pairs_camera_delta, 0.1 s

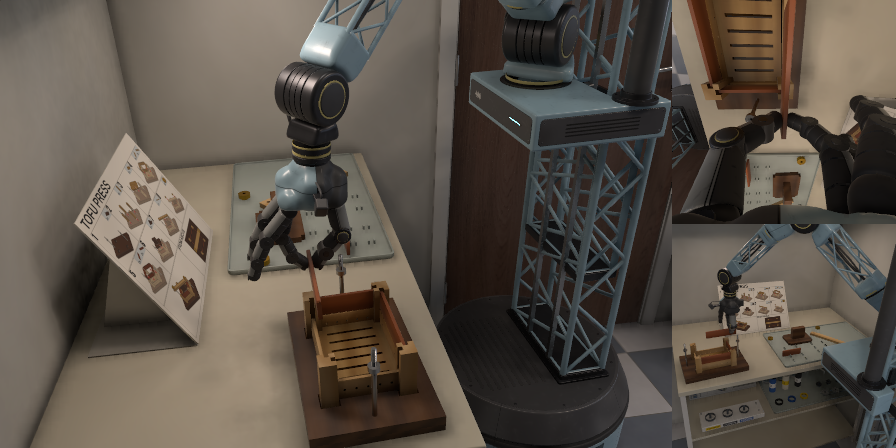R -43 56 993, -3 88 47, -99 4 -14, 0, tips 0 -12 175, 30 94 176, 0 11 177, -30 94 176. Camera 687, -4 -88 -48

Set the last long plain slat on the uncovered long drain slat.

position x=+2 y=+23 z=-35 rotation rx=-0.5 ry=-1.2 rz=-0.2 thumb thumb_x=+0 thumb_y=+25 thumb_z=-14 index index_x=+0 index_y=+0 index_z=+0 middle middle_x=+0 middle_y=-39 middle_z=-25 ring ring_x=+0 ring_y=+0 ring_z=+0
